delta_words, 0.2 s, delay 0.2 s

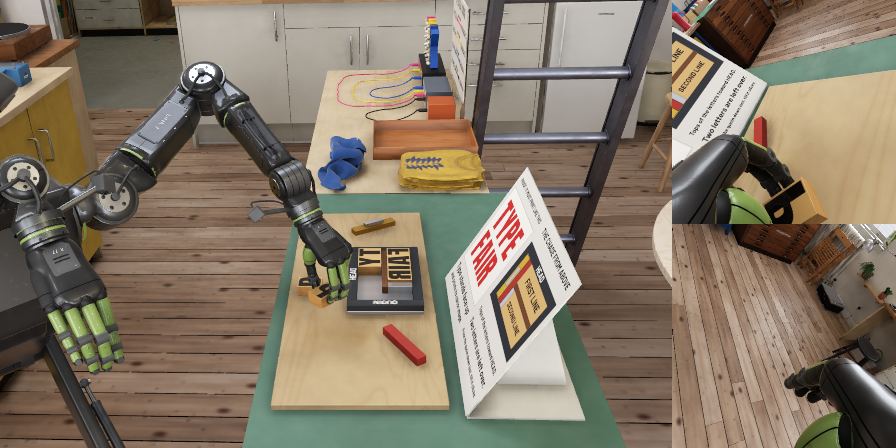R -342 563 751, 0 100 0, 65 0 -76, 96, tips 15 -12 123, 21 106 124, 4 106 125, -13 107 122, -28 104 102. L -44 744 1117, -1 100 0, -70 -1 71, 31, tips 15 -23 124, 23 -69 125, 6 -69 125, -10 -43 56, -22 -42 51. Base. Camera 828, -1 47 88, 100 3 0

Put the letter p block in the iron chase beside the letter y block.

R right 0 tipaway 0t500500500 L right 17 up 5 away 22 ccw 26 close 15t501483496i499509498m499508498r500501500l500500500 B500500500
